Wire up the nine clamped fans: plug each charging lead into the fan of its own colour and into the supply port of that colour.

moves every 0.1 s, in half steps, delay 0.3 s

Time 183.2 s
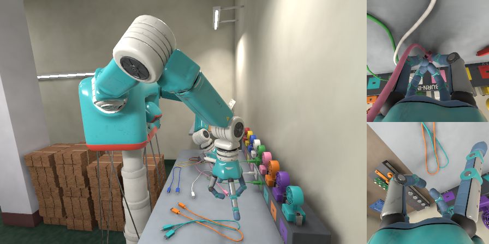C511 R526582371500600500600500504014t500487611i590500614m500513611r408500612e480482341 L547609475556582492463534587013t500518622i507500618m500492618r493500617e519518534

L498472501t500469474i473500474m500529472r526500473
L498458501t500470475i474500476m500528474r525500475
L498452501t500470476i475500477m500528475r525500476
L497468499
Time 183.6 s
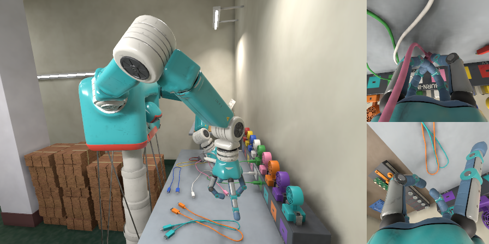C511 R526582371500600500600500504014t500487611i590500614m500513611r408500612e480482341 L547607475556582492463534587010t500516622i504500615m500493616r496500615e519516535

L498488501t500470477i476500478m500527476r524500477
hold
hold
Lt500471477i476500479m500527477r524500478
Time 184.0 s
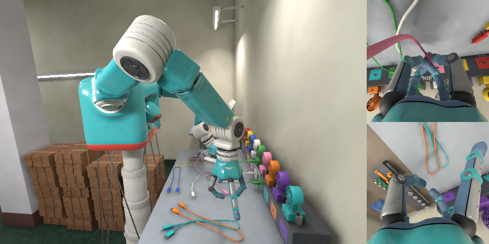C511 R526582371500600500600500504014t500487611i590500614m500513611r408500612e480482341 L547601475556582492463534587010t500516622i504500615m500493616r496500615e520511536

hold
Lt500471478m500526478
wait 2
L494484502493500490500t500473480i479500482m500524481r521500481
L489472505486500481500t500484490i491500495m500511494r509500494
L485468507483500480500t500500499i511500506m500492505r489500505
L487470506483500480500t500508501i520500508m500483507r480500508e500500521
